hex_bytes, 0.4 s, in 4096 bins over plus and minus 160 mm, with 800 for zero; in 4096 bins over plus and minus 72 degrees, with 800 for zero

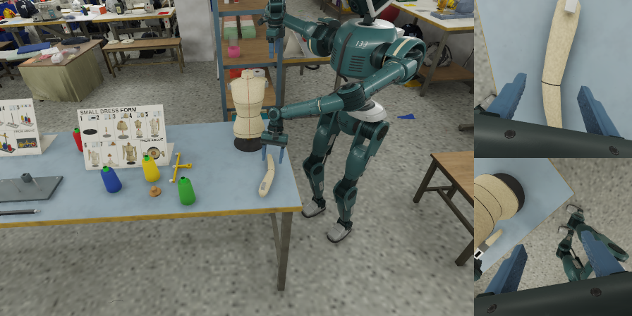R 157 483 1392, 0 100 -1, 45 1 89, 70. L 114 810 971, -11 94 -32, -94 1 35, 66. Base. Camera 906, -3 63 77, 100 5 0

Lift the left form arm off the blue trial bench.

7F084C80D80080281A5C8806800870800800800657800800800
